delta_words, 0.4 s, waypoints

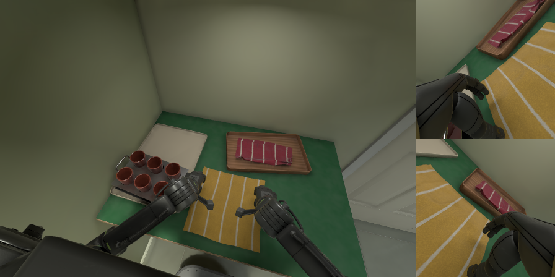R 173 632 236, 1 100 2, 25 -2 97, 58, tips 13 4 104, 20 74 105, 5 75 105, -8 34 55, -18 33 50. L -30 632 288, 1 100 2, -25 2 -97, 58, tips 13 -3 105, 20 -74 105, 6 -74 105, -9 -34 55, -18 -33 49. Base. Head 14 50. Camera 684, 0 77 64, 100 0 0

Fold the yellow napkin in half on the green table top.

R right 3 near 1 tipaway 0 open 1t500500500i500500500m500500500r500500500l501500499 L right 3 up 1 near 1 tipaway 0 open 1t500500500i500500500m500500500r500500500l500500500 B500498500
